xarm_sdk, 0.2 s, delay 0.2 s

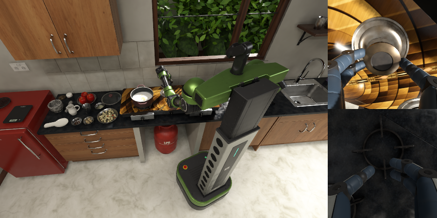R 224 -814 872, 9 -37 -93, -96 -27 2, 26, tips 0 -22 146, 12 21 146, -12 21 146. L 714 77 928, -1 0 -100, 17 -99 0, 55, tips 0 37 145, 12 -36 146, -12 -35 146. Base. Camera -505 684 1982, 64 -30 -71, -43 -90 -1
right.set_servo_cartesian([224.0, -814.3, 871.6, 178.9, -22.1, -74.0])
right.set_gripper_position(172)
right.move_thumb(0.0, -22.0, 145.6)
right.move_index(11.5, 20.8, 146.3)
right.move_middle(-11.5, 20.6, 146.4)
left.set_servo_cartesian([713.7, 76.9, 928.0, -179.8, 0.3, 9.7])
left.set_gripper_position(371)
left.move_thumb(0.0, 36.6, 144.7)
left.move_index(11.5, -35.9, 146.4)
left.move_middle(-11.5, -35.2, 146.2)
base.move(0.0, 0.0, 0.0)

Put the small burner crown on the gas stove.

right.set_servo_cartesian([224.6, -813.7, 872.2, 178.9, -22.0, -74.0])
right.set_gripper_position(175)
right.move_thumb(0.0, -22.2, 145.6)
right.move_index(11.5, 21.1, 146.4)
right.move_middle(-11.5, 20.9, 146.5)
left.set_servo_cartesian([713.2, 79.8, 913.3, -179.8, 0.2, 9.7])
left.set_gripper_position(270)
left.move_thumb(0.0, 8.5, 136.7)
left.move_index(11.5, -12.7, 141.3)
left.move_middle(-11.5, -12.2, 140.3)
base.move(-0.2, -0.3, 0.0)
